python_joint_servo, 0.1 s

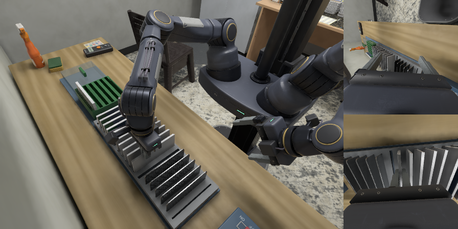R joints -3 73 47 53 -63 83 -135, 607 -1 893, 0 1 -100, 0 -100 -1, 7. L joints 12 17 -8 112 29 63 -36, 386 193 979, 0 -70 -71, 1 71 -70, 103. Torso joints 507. Base. Camera 777 316 1449, -45 -52 -73, -77 64 2
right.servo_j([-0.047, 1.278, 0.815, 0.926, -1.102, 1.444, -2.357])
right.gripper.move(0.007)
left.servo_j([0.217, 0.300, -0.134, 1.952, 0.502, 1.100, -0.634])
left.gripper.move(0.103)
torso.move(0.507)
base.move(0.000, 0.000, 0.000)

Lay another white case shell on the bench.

right.servo_j([-0.054, 1.262, 0.817, 0.921, -1.095, 1.463, -2.359])
right.gripper.move(0.000)
